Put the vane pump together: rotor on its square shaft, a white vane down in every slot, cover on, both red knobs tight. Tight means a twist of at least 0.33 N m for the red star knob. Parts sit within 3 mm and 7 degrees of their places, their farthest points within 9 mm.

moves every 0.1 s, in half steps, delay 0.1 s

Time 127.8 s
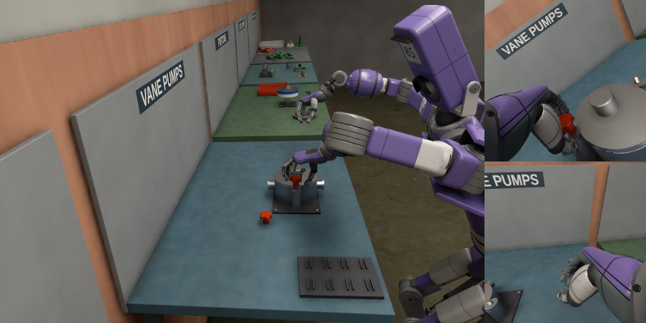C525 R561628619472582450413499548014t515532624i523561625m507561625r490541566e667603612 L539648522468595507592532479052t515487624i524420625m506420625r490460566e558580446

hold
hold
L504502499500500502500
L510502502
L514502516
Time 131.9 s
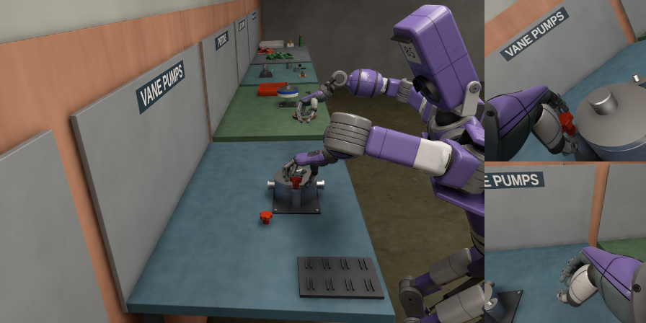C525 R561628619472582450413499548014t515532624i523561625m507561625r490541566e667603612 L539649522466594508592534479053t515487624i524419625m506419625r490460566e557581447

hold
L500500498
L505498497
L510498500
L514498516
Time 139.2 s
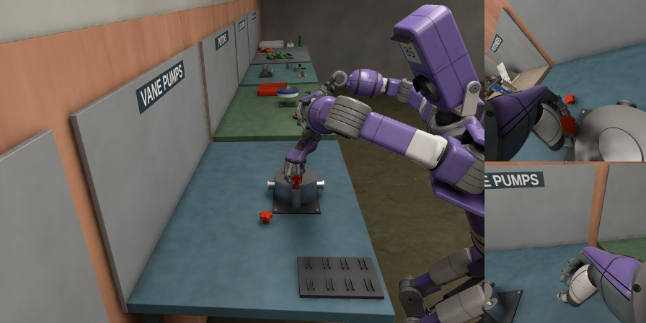C525 R561628619472582450413499548014t515532624i523561625m507561625r490541566e667603612 L538647522500600500575500566032t516476624i524429625m506428625r490460563e563577467

Lt504460483i498521494m500522492r500500497
Lr500500497
Lt503460483r500499497
hold
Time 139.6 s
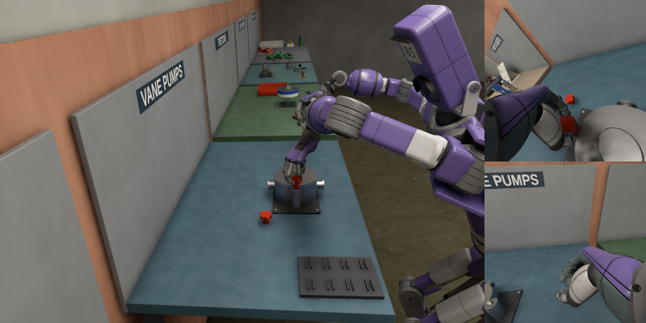C525 R561628619472582450412499548014t515532624i523561625m507561625r490541566e667603612 L538647522500600500575500566032t516476624i525430625m507428625r490459559e563577467

L500500500500504500500
L500500500500522500500r500499498
L500500500500546500500
L500500500502570500500
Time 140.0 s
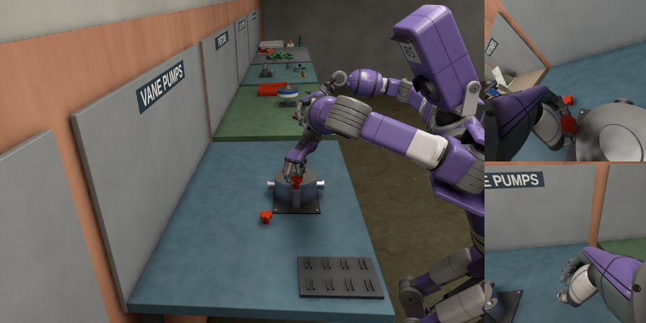C525 R561628619472582450412499548014t515532624i523561625m507561625r490541566e667603612 L538647522500600500584500554032t515476624i525431625m507428625r490458557e562576464

L500500498502586500500t505460482r500499499e490482425
L500500498500594500500
L500500498500590500500
L498498498500578500500
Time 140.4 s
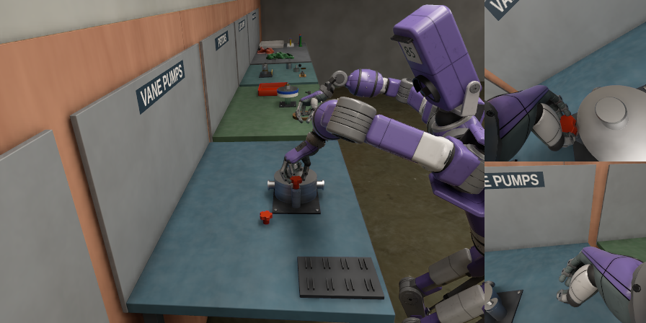C525 R561628619472582450412499548014t515532624i523561625m507561625r490541566e667603611 L538647522500600500600500495032t516476624i525431625m507429625r490457556e560574449

L498498498500564500500
L498498500500536500500
L498498500502516500500
hold
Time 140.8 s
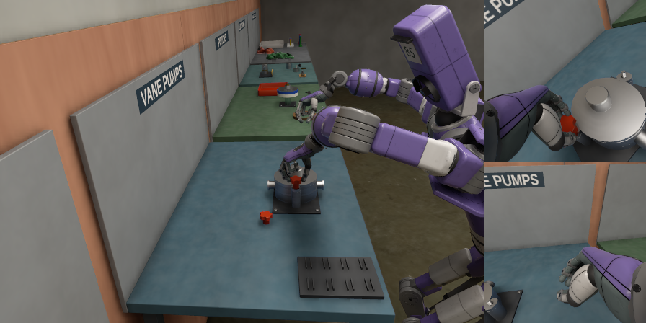C525 R561628619472582450413499548014t515532624i523561625m507561625r490541566e667603612 L538647522500600500593500464032t517476624i525430625m507429625r490457556e559576440

hold
L498498500500518500500
L498500500500540500500e501502468
L498500500500562500500
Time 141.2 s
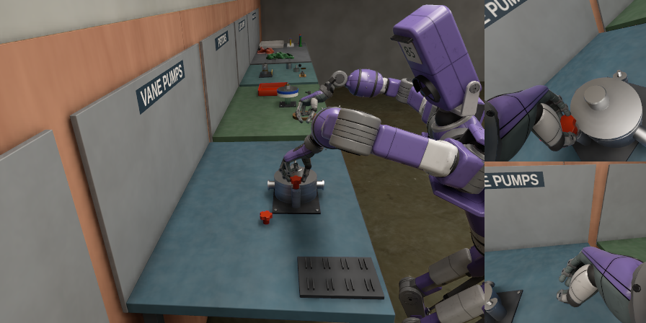C525 R561628619472582450412499548014t515532624i523561625m507561625r490541566e667603612 L538647522500600500588500452032t517477624i525431625m507429625r490457556e559577437

L498500500500576500500
L496500499500584500500
L496500499500584500500
L496498499502572500500
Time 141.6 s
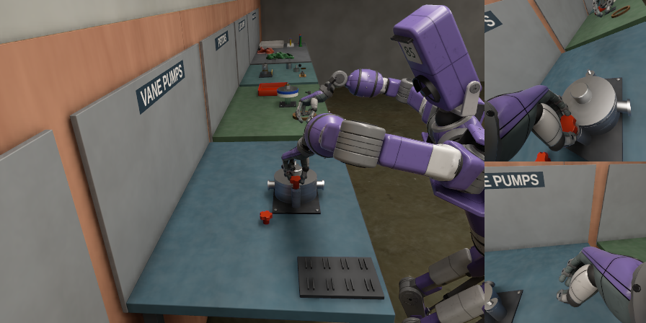C525 R561628619472582450413499548014t515532624i523561625m507561625r490541566e667603612 L538647522500600499550499413032t518477624i525430625m507429625r490457556e558581428

L496498499502556498500
L498498502502534498500
Lt497459482m499519492
L500498500500504500500
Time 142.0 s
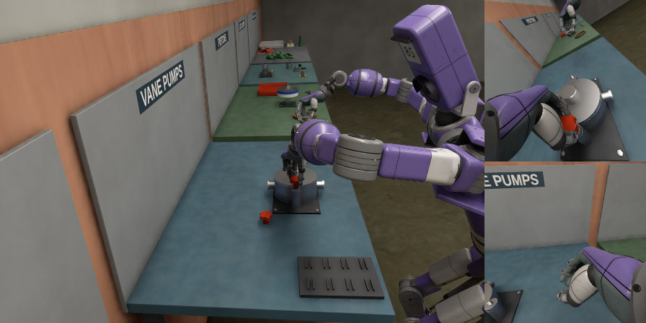C525 R561628619472582450413499548014t515532624i523561625m507561625r490541566e667603612 L538647522500600500525500403032t522477624i524430625m507431625r490457556e557586426

hold
Lt495459482i497521493
hold
Lt494459482
Lt496478494i499511498m500510497
Lt501500500i501500500m500501500
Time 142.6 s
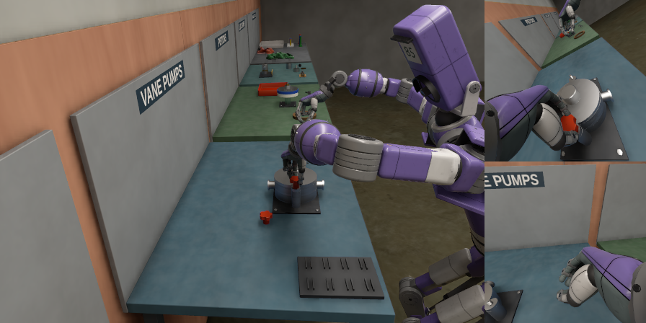C525 R561628619472582450413499548014t515532624i523561625m507561625r490541566e667603612 L538647522500600500525500403032t521477624i524430625m506430625r490457556e557586426

Lt501501500i500499500m500499500
Lt500501500i500498500m500499500
Lt499501500i500498500m500498500
Lt499502500i500498500m500497500
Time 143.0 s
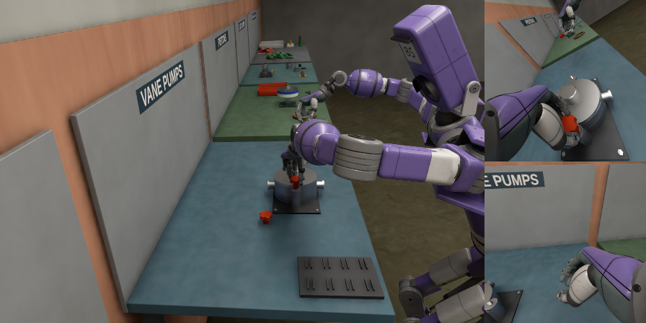C525 R561628619472582450412499548014t515532624i523561625m507561625r490541566e667603612 L538647522500600500525500403037t523480624i524427626m506428625r490457556e557586426

Lt496508500i500493500m500491500r500501504
Lt494508500i499493500r500502506
Lt495505500r500503507
Lt496501500r500501505
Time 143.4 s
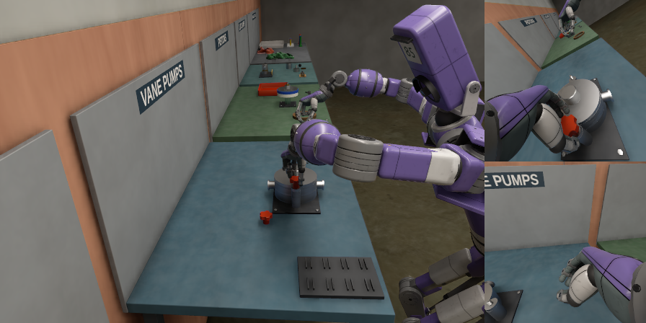C525 R561628619472582450412499548014t515532624i523561625m507561625r490541566e667603612 L538647522500600500525500403052t517487624i524420626m506420626r490459561e557586426

Lr500500504
hold
Lr500500502
hold
hold
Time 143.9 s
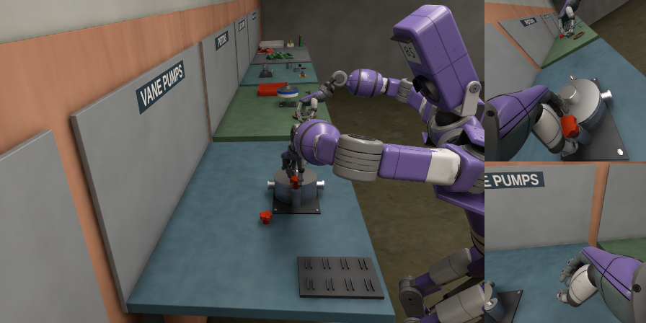C525 R561628619472582450413499548014t515532624i523561625m507561625r490541566e667603612 L538647522500600500525500403052t515487624i524420626m506419626r490460566e557586426

L500500500500474500500
L502500500500448500500
L504500501500430500500e505472517
L502500500500420500500
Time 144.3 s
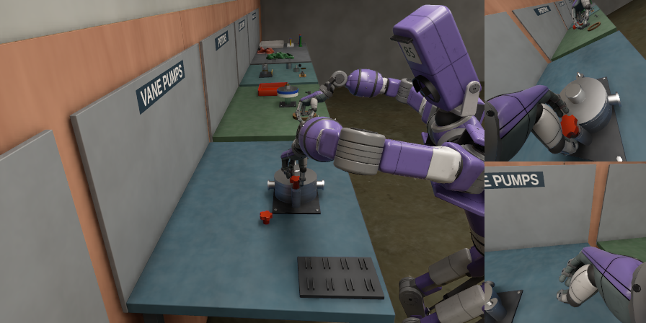C525 R561628619472582450412499548014t515532624i523561625m507561625r490541566e667603612 L538647522500600500552500415052t515487624i524420626m506419626r490460566e558581428

L500500502500412500500
L499498504500408500500
L502500502500408500500
L502500502500408500500t500498500i500502500m500503500
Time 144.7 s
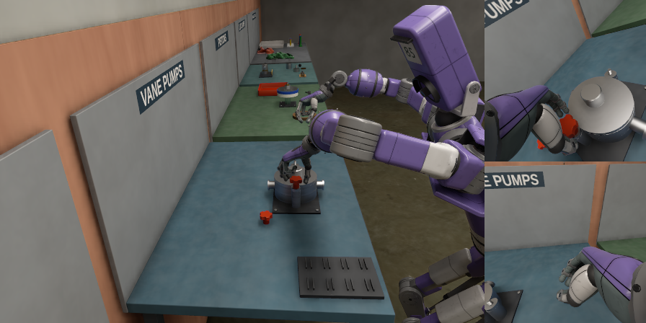C525 R561628619472582450413499548014t515532624i523561625m507561625r490541566e667603612 L538647522500600501593500462052t515487624i524420626m506419626r490460566e558578439

L502500502500418500500t500495500i500505500m500505500
L502502502498430500500i500505500m500505500
L502502500498458500500t500497500i500502500m500502500
Lt500486498i500507499m500507498r500500498
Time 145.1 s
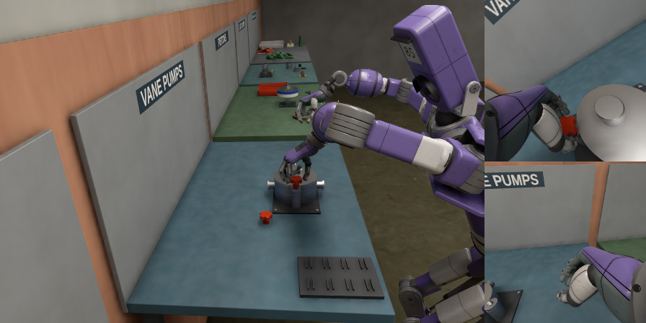C525 R561628619472582450413499548014t515532624i523561625m507561625r490541566e667603612 L538647522500600500600500509043t516483624i523424626m506424625r490460566e559577451

Lt500499500i500502500m500501500r500501500
L500500500500500500500t500490498i500507499m500506499r500500499
Lt501477493i499512497m499512496r500500497
Lt503462485i498520494m499520492
Lt504461484i498520494m499520492r500500497
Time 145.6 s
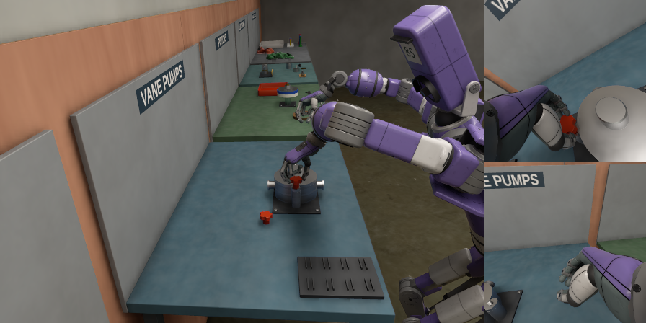C525 R561628619472582450413499548014t515532624i523561625m507561625r490541566e667603612 L538647522500600500599500510033t516477624i524429625m506428625r490460563e559577452

Lt504461484i498521494m500521493r500500497
hold
Li497521494m500521492r500500497
Lt503461483r500499497
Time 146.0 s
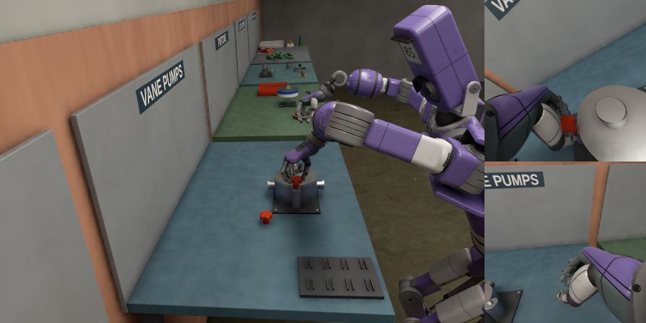C525 R561628619472582450412499548014t515532624i523561625m507561625r490541566e667603612 L538647522500600500599500510032t517476624i525430625m506429625r490460560e559577452

hold
L500500500500502500500
L500500500500516500500r500499499
L498500500500536500500e499494469
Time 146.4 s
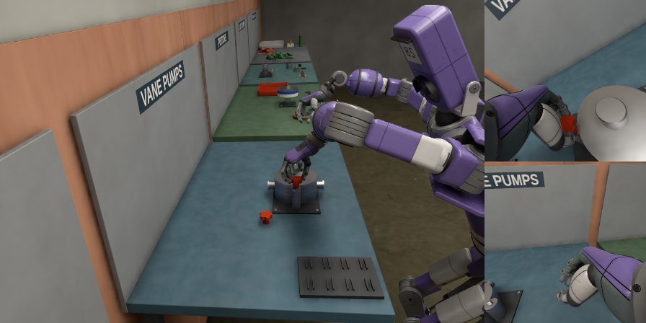C525 R561628619472582450413499548014t515532624i523561625m507561625r490541566e667603612 L538647522500600500600500509032t517476624i524430625m506429625r490459557e559577451

L498500500500556500500
L500500500500570500500t499460483r500499499
L500500502500580500500
L500500502500582500500
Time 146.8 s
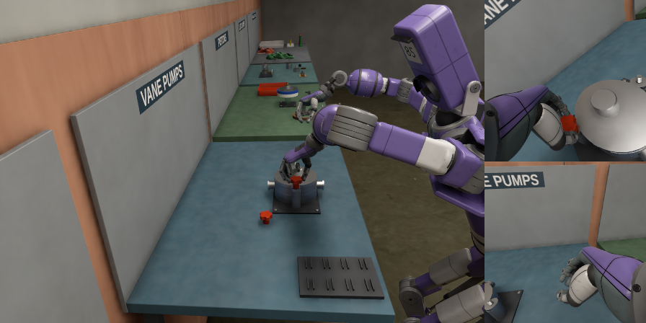C525 R561628619472582450412499548014t515532624i523561625m507561625r490541566e667603611 L538647522500600500595500469031t523476624i523429625m505431625r490457556e558578439

L502500502502572500500t493460483m500517493
L502500502502558500500
L503500505502534500500t487460483i499522493
hold
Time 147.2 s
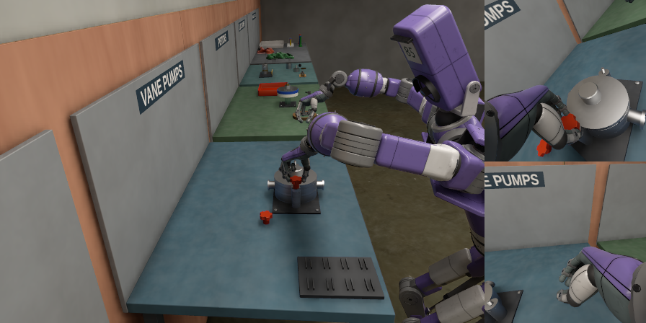C525 R561628618472582450412499548014t515532624i523561625m507561625r490541566e667603611 L537647521500600500573500432030t527476624i522428625m504433624r490457556e558581430

L505500507500506498500t485460483i499523493
hold
Lt485460482
L503500505500506500500t485461482m503515493
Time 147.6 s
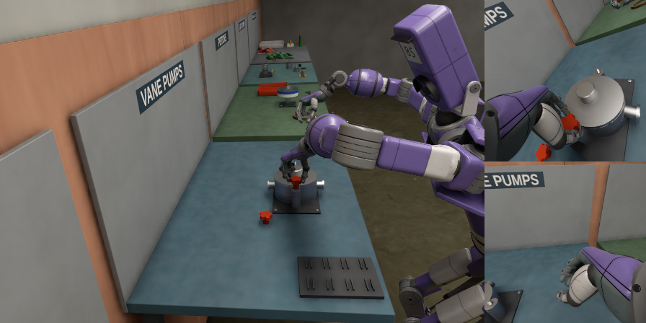C525 R561628619472582450413499548014t515532624i523561625m507561625r490541566e667603611 L537647521500600500572500430030t524476624i523428625m503433624r490457556e558581430

L503500505500522500500e503496494
L503500507500540498500
L503500507500550498500
L505500505500552498500
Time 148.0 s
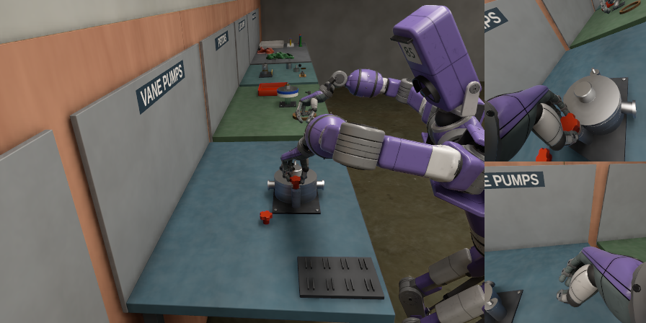C525 R561628619472582450412499548014t515532624i523561625m507561625r490541566e667603612 L537647521500600500560500420031t522476624i523428625m503433624r490457556e558582428

L505500507502538498500
L507500507
hold
hold
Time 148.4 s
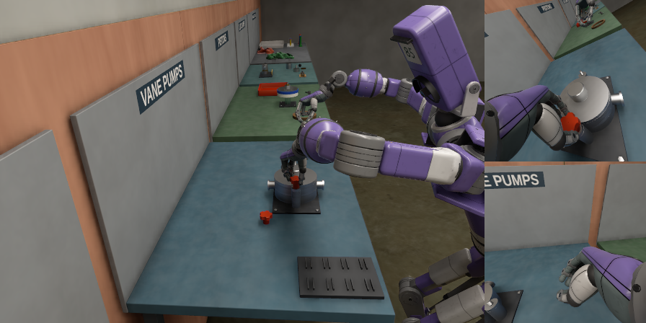C525 R561628618472582450412499548014t515532624i523561625m507561625r490541566e667603612 L537647521500600501544501410031t523477624i523427626m503434624r490457556e558584426

Lt496477494i500514497m502508497
Lt510500501i500501500m499500500
Lt515509503i499497500m498497500
Lt514508502i499497500m499495501
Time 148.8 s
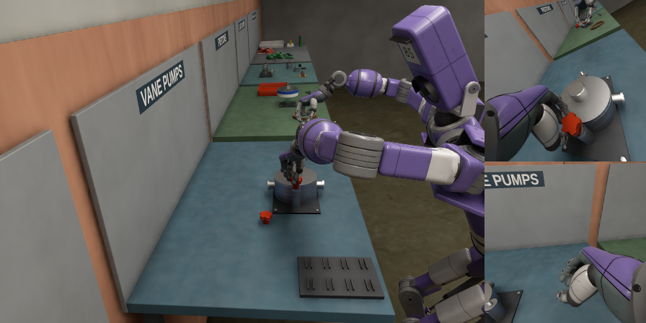C525 R560628619472582450413499548014t515532624i523561625m507561625r490541566e667603612 L536647521499600501543501410026t506473623i524428626m504436624r490457556e558584426

Lt511503500i499497500m499496500
L506500503498500500500t508501500i500497500m500498500
Lt505507500i500492500m501492500r500501503
Lt501509501m501488501r500501505
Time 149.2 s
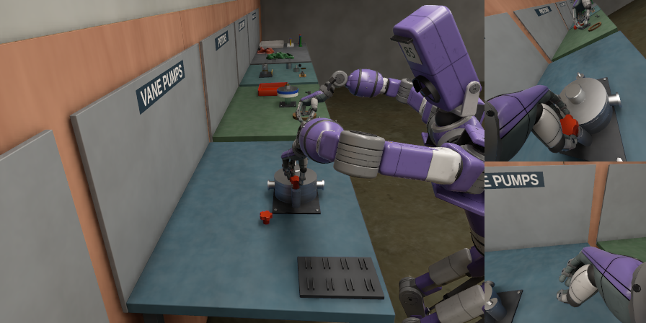C525 R561628619472582450413499548014t515532624i523561625m507561625r490541566e667603612 L538647522500600500542501409039t520481624i523424626m503430624r490457556e558584427

Lt496506501i501496500m503491501r500501505
Lt495501500i501500500r500501506
Lr500501505
Lt498499500i500501500r500501504
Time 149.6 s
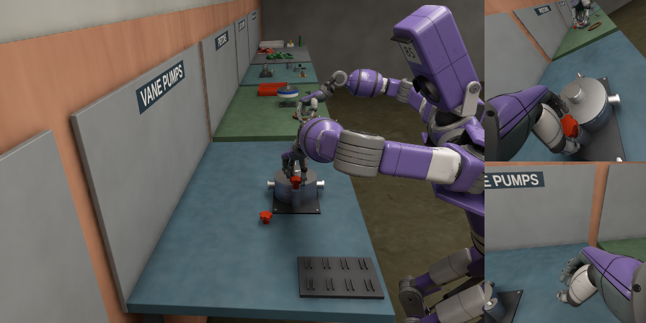C525 R561628619472582450413499548014t515532624i523561625m507561625r490541566e667603612 L538647522500600500542500409053t517488625i524419626m506419625r490459563e558584427

hold
Lt499500500
hold
R497498495t500495500i500505500m500506500 L498492500
R492494485t500489500i500511500m500511500 L498476498500498498500
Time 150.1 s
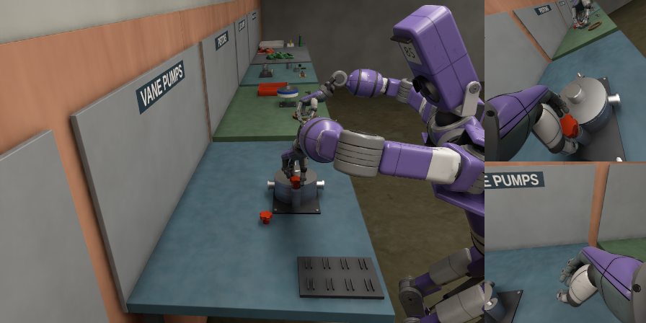C525 R561628619472582450413499548016t515531624i523562625m507562625r490541566e667603612 L538646522500600500542500409053t515487624i524419626m506419625r490460566e558584427

R484492463502500498500t500485500i500516500m500516500 L495452491503496496500
R472492433505502497500t500486500i500514500m500514500 L489426478507490493500
R462496409509502495500 L480420460512482490500
R458502398511504494500 L470428438514478486500e525490435
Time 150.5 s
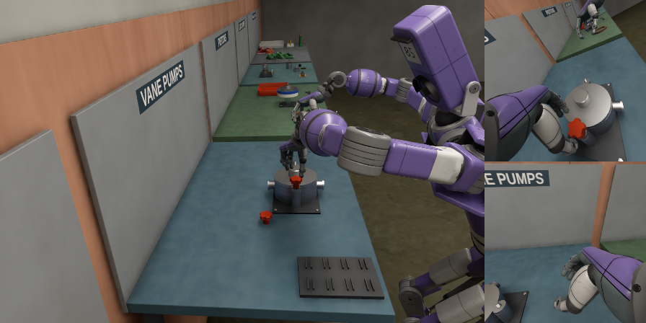C525 R555627606473584453413500549049t515515624i523579625m507579625r490541566e664602612 L536633518504600505549502413053t515487624i524419626m506419625r490460566e561581420

R456508396511504492500 L462452421515476484500e529502424
R455510393511504492500 L455472405515476484500
R453514391512504490500e425476488 L450488397515476484500
R455512393512504490500 L450496397515476484500
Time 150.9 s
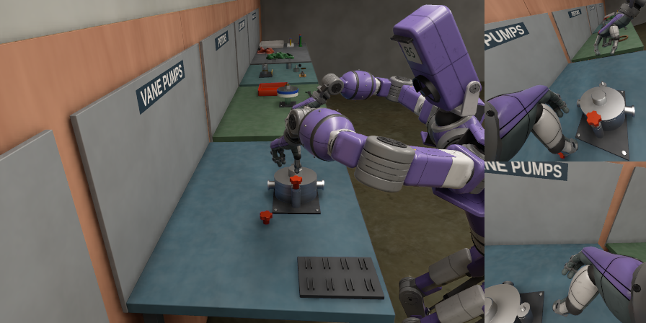C525 R546629585477589461414501552051t515514624i523580625m507580625r490541566e651598610 L527626500513598517563505422053t515487624i524419626m506419625r490460566e567584404

R456512396513504492500 L452498399517474484500
R456512396513504492500 L452498399517474484500e536526441
R454514395511504492500 L450498397515474484500
R454514395511504492500 L450498397515476484500
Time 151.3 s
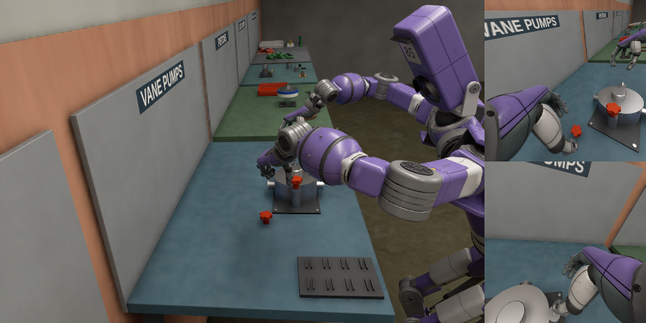C525 R537631564482594470416501554051t515514624i523580625m507580625r490541566e632594604 L517625480520593531577505436053t515487624i524419626m506419625r490460566e574590392

R455516393511504492500 L450502397515476484500
R456514396513504492500 L452502399515476484500
R456514396513504492500e404478417 L453504401514476486500
R456514396513504492500 L455510403514476486500
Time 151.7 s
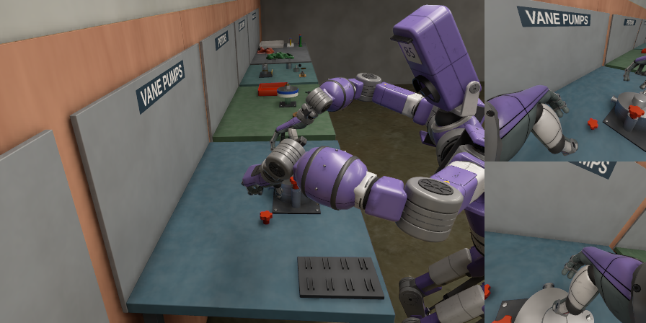C525 R528635543487597479418501557051t515514624i523580625m507580625r490541566e611590590 L507625459523586545587502450053t515487624i524419626m506419625r490460566e579596385

R454514395511504492500 L461514417512482490500
R456520396511504492500 L473514443505488493500
R456526398511504492500 L484512471503494496500
R458534400513504492500 L494506489
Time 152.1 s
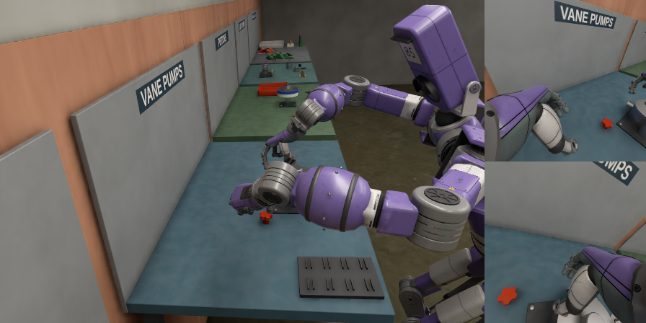C525 R519639521493599488420501560051t515514624i523580625m507580625r490541566e595589568 L501628447523582552591500459053t515487624i524419626m506419625r490460566e580599384

R461546406513504492500
R464560413513504492500e473518427 Le498518500
R471568432511502494500e471560402
R479570454511504496500e480578424
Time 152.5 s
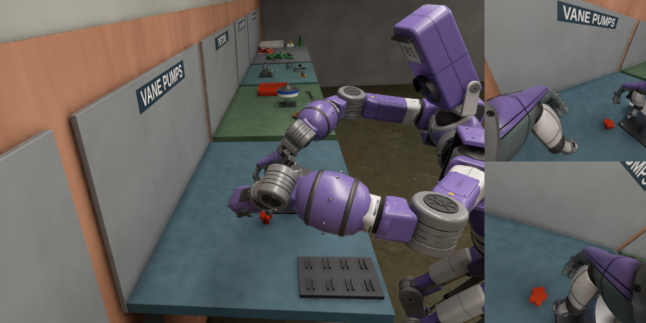C525 R512650505498600497421500561051t515514624i523580625m507580625r490541566e586596545 L501628446523582552591500459053t515487624i524419626m506419625r490460566e580602384

R488564472507504495500e492576452
R494544487e496550475
R499528496e499528492
hold
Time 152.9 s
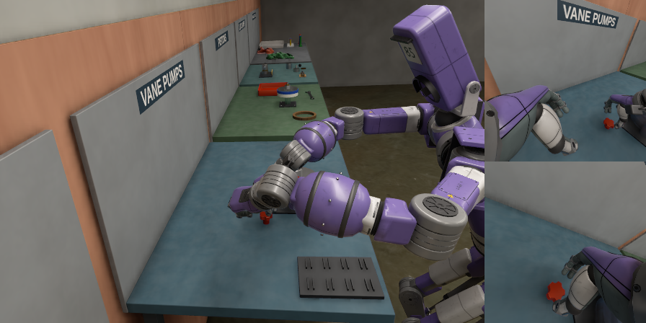C525 R510660501501600500422501563051t515514624i523580625m507581625r490541566e584607538 L501628446523582552591500459053t515487624i524419626m506419625r490460566e580603384

R500504502
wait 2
R500500500
hold
R500504500
R500510500
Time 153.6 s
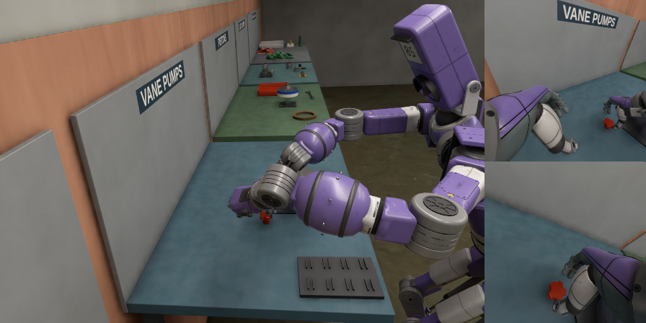C525 R510661501500600500422500563051t515514624i523580625m507581625r490541566e585607538 L501628446523582552591500459053t515487624i524419626m506419625r490460566e580602384

R500518500
R500526500500498500500
R500530500t500505500i500495500m500495500
R500526500
